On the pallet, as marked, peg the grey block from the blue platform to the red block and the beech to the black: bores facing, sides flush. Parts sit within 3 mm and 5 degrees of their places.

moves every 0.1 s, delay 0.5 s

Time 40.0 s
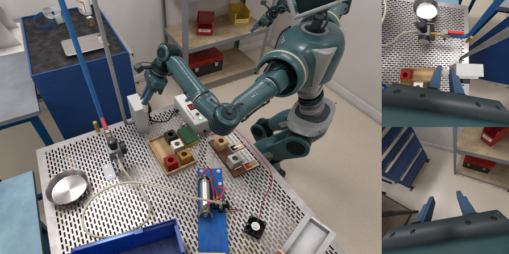C547 R602690638443577530546500589053e702636596 L459662442451586489477500597019e526643392

L514504535501511500500
L510503527500509500500
L505502515500505500500
hold
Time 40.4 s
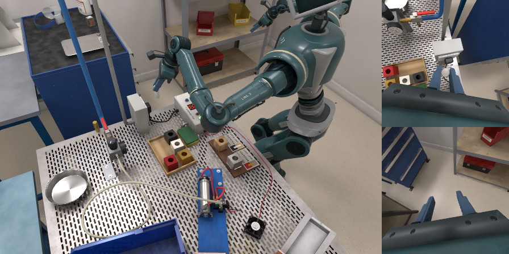C547 R601690638443577530546500589053e702636596 L468665464450587500501500600019e519650402

L501500500
hold
hold
B500499503
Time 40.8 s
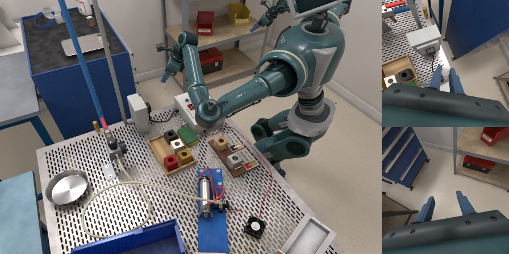C547 R601690638443577530546500589053e702636596 L474666478450587508516500599019e516652408

B501498509
B501496515
B501494521
B502492527
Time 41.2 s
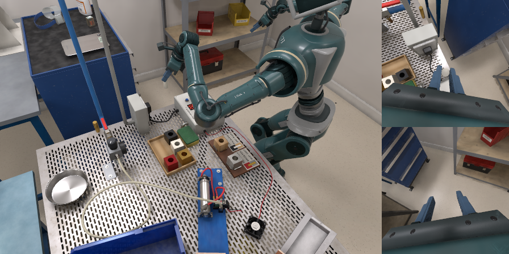C547 R601690638443577530546500589053e702636596 L474666479450586509517500599019e516652408

B503491533
B503490538
B503488543
B504487549
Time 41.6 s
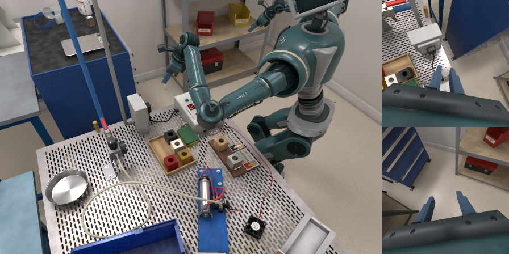C547 R595690639442577527542500591053e698636600 L475667473450586507512500599019e520652405

B505485554
R499500500 L499500500 B505484558
B505483562
B506482566
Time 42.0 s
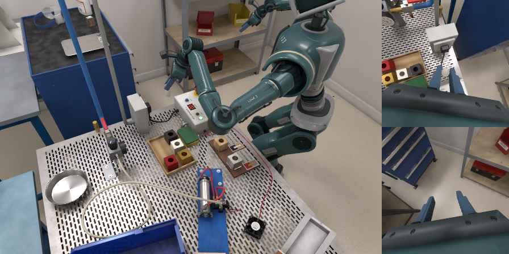C547 R579690638439577520531500595053e685636612 L479667460450586501501500600019e532652397

B506481570
B506481573
B507480575
B507479578
